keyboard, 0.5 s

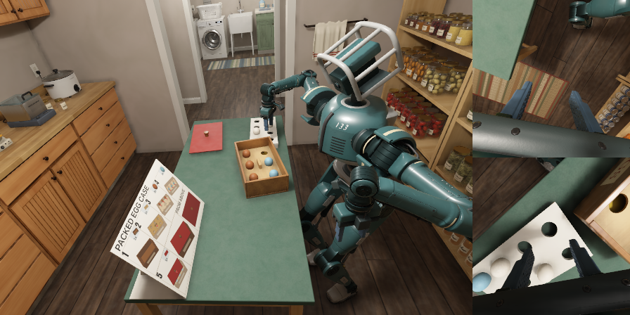R 107 716 1267, -1 100 0, -47 0 -88, 56. L 268 660 482, 0 100 0, 99 0 14, 60. Base. Camera 839, -6 58 81, 99 10 0

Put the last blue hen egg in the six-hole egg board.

R> d14 f11 w120 e11
